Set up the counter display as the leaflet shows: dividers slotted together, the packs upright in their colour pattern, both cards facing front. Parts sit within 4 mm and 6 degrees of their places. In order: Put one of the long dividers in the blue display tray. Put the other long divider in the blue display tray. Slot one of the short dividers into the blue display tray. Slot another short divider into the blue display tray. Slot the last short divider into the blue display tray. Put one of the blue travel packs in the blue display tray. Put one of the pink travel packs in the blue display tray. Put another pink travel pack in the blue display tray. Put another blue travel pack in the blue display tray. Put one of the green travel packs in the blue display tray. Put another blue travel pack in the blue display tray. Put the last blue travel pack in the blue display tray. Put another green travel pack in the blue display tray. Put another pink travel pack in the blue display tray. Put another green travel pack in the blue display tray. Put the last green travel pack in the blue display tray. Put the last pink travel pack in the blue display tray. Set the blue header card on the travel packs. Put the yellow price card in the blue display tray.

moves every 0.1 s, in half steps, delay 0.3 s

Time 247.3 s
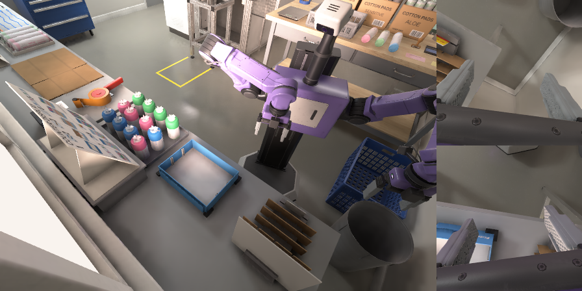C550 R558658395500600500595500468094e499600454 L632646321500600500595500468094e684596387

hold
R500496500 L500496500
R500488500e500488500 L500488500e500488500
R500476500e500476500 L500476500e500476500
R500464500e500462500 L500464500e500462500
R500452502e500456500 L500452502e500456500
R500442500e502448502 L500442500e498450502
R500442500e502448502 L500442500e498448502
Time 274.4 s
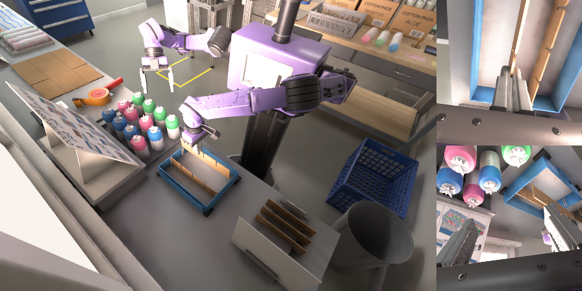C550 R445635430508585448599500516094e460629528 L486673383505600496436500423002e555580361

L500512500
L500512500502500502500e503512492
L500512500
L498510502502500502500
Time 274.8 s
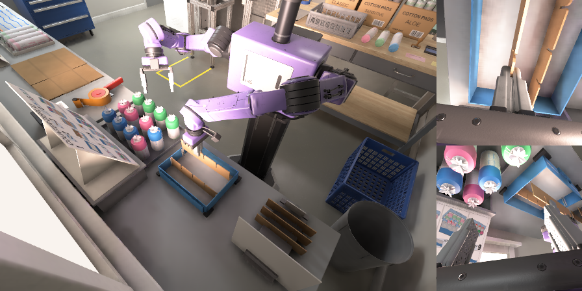C550 R445635430508585448599500516094e460629528 L486675383503600497436500423002e555581361

L498508502502500504500
L500508500504500504500
L502506498504500504500
L502506498
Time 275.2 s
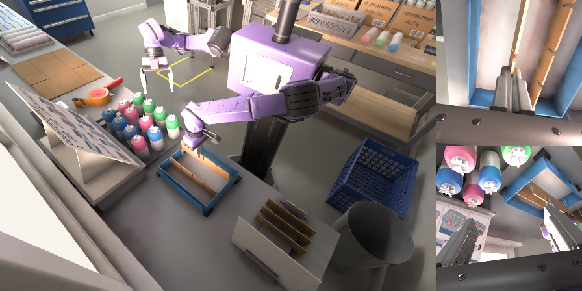C550 R445635430508585448599500516094e460629528 L486677384502600498436500423002e555583360

L502504498
L500504496
L498504496
hold
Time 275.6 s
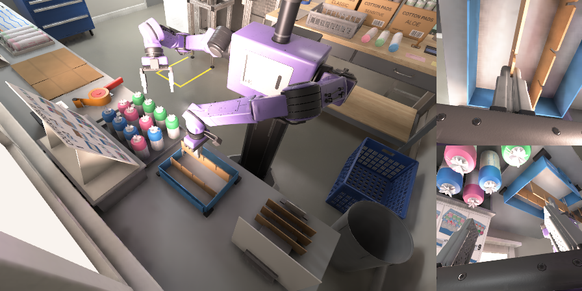C550 R445635430508585448599500516094e460629528 L486678383500600500436500423002e556584359

L498506496
hold
L498504498
L500508500
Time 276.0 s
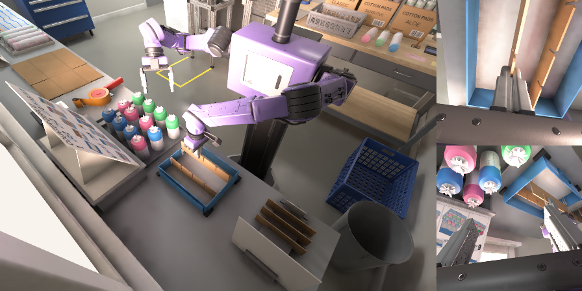C550 R445635430508585448599500516094e460629528 L486679383500600500436500423002e556584358

hold
hold
hold
hold
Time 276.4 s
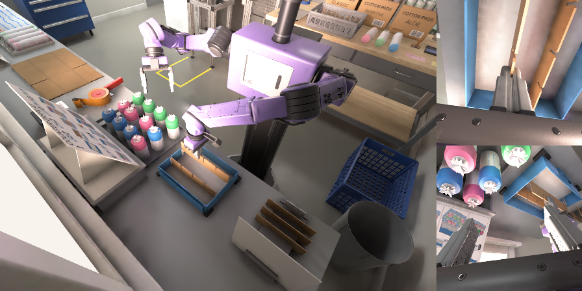C550 R445635430508585448599500516094e460629528 L486680383500600500436500423002e556585359

L500518500
L500536500
L500550500
L500548500e492530499
L500540500e494530498
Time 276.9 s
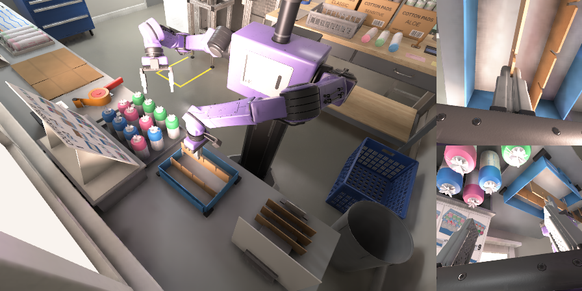C550 R445635430508585448599500516094e460629528 L486681383500600500436500423002e555585359

L500526500e496522498
L500514500e498510500
L500504500500500500522e500502500
hold
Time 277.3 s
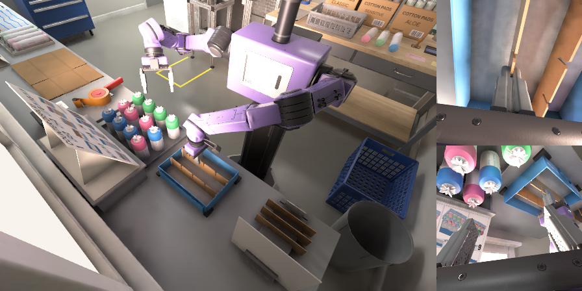C550 R445635430508585448599500516094e460629528 L486689383500600500436500423002e553591359

hold
hold
L502494500
L502468500
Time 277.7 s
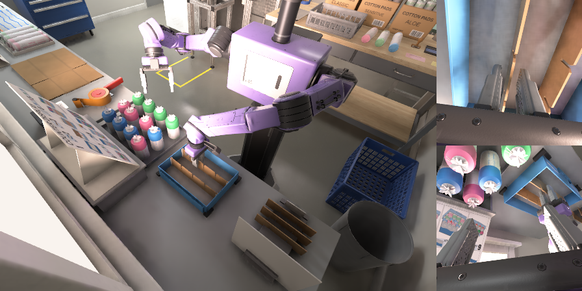C550 R445635430508585448599500516094e460629528 L486691383500600500436500423024e553592359

L506440494500500500506
L528434474
L554448448
L578470426e578466446
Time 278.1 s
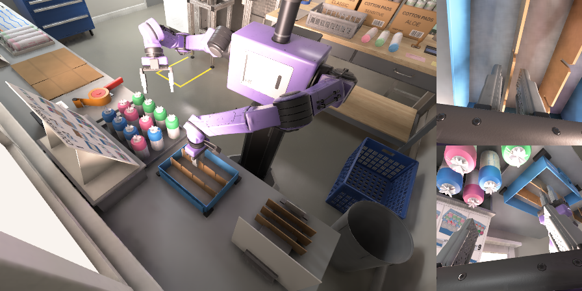C550 R445635430508585448599500516094e460629528 L486689383500600500436500423024e554591359

L589488415e589480441
L593500413e592488445
L593502413e592490453
L593502413e593494459
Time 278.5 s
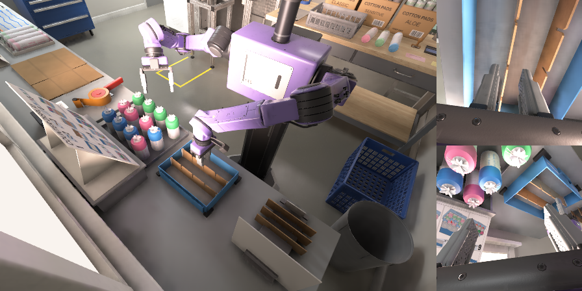C550 R445635430508585448599500516094e460629528 L494679375499600500436500423030e563582353

L593502413e599496463
L595502413e601502470
L595504411e598504477
L593502413e600508484
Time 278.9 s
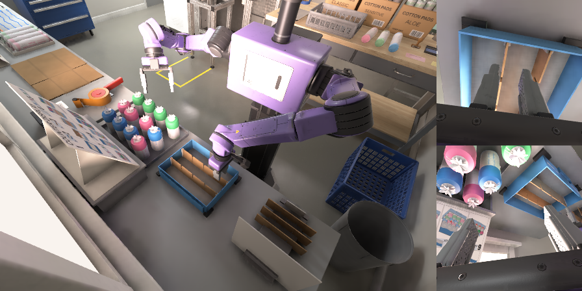C550 R445635430508585448599500516094e460629528 L511679359499600500436500423030e581579343

L593502413e597510489
L593502415e595512495
L593502413e592514501
L593502413e588520505
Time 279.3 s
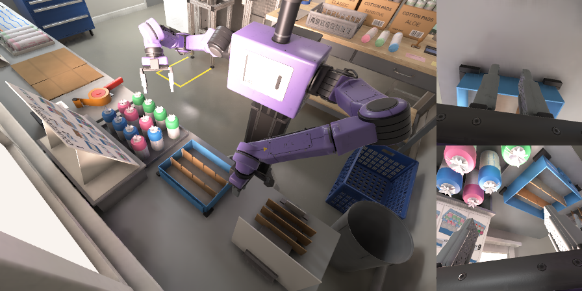C550 R445635430508585448599500516094e460630528 L527679344499600500436500423030e600580338

L591502411e584522508
L591502413e577522512
L591502413e569526513
L591500415
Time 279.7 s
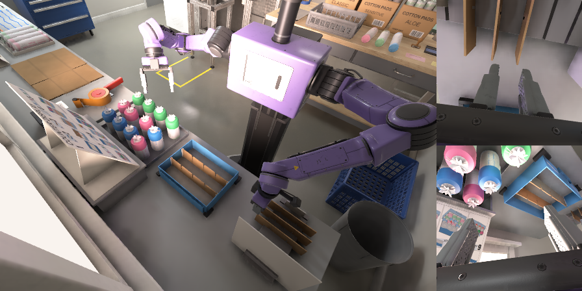C550 R445635430508585448599500516094e460630528 L546679326499600500436500423030e619583338

L587500416
L571500431
L552502450
L528502474
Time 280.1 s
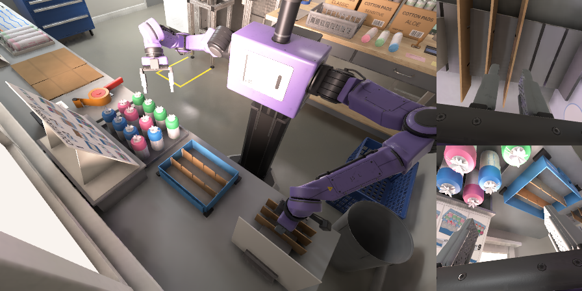C550 R445635430508585448599500516094e460629528 L563680310500600501436500423030e632588340

hold
hold
L500498500
hold
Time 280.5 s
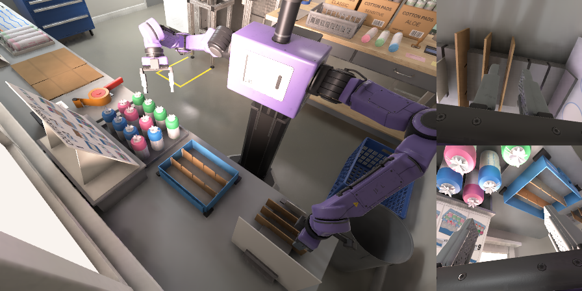C550 R445635430508585448599500516094e460629528 L574680299500600501436500423030e637590342

L500516500
L500548500
L500566500
L500560498
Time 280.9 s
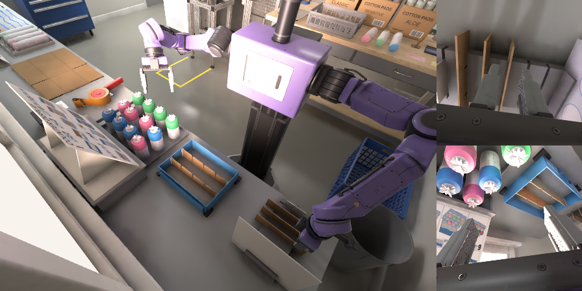C550 R445635430508585448599500516094e460629528 L574680299500600500436500423030e638590342

L500540500
hold
hold
L500500500
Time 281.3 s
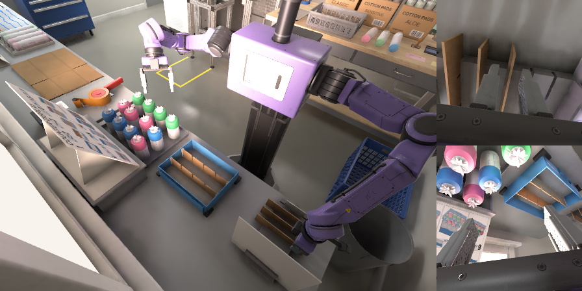C550 R445635430508585448599500516094e460629528 L574690299500600501436501423030e634592340

L500500500500500500470
hold
hold
hold
